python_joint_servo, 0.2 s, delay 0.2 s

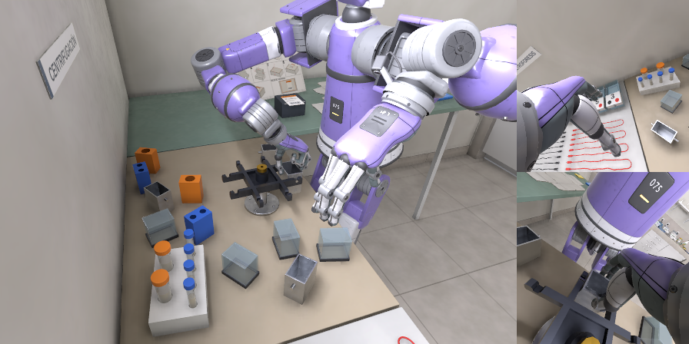R joints 84 26 -101 117 106 -73 -80, 197 -9 114, 0 -1 -100, -97 24 0, 43, tips 15 17 124, 24 75 125, 6 75 125, -11 43 56. L joints 115 88 -85 118 81 -75 31, 406 369 356, 0 0 -100, -100 0 0, 96, tips 15 12 123, 21 -106 124, 4 -106 125, -13 -107 122. Torso joints 526. Base. Camera 733 610 657, -46 -68 -56, -83 56 0
right.servo_j([1.473, 0.448, -1.757, 2.041, 1.845, -1.267, -1.403])
right.gripper.move(0.043)
right.move_thumb(0.015, 0.017, 0.124)
right.move_index(0.024, 0.075, 0.125)
right.move_middle(0.006, 0.075, 0.125)
right.move_ring(-0.011, 0.043, 0.056)
left.servo_j([2.010, 1.539, -1.479, 2.064, 1.415, -1.313, 0.545])
left.gripper.move(0.096)
left.move_thumb(0.015, 0.012, 0.123)
left.move_index(0.021, -0.106, 0.124)
left.move_middle(0.004, -0.106, 0.125)
left.move_ring(-0.013, -0.107, 0.122)
torso.move(0.526)
base.move(0.000, 0.000, 0.000)

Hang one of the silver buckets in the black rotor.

right.servo_j([1.493, 0.461, -1.733, 2.062, 1.868, -1.276, -1.378])
right.gripper.move(0.049)
right.move_thumb(0.015, 0.015, 0.124)
right.move_index(0.024, 0.078, 0.125)
right.move_middle(0.006, 0.078, 0.125)
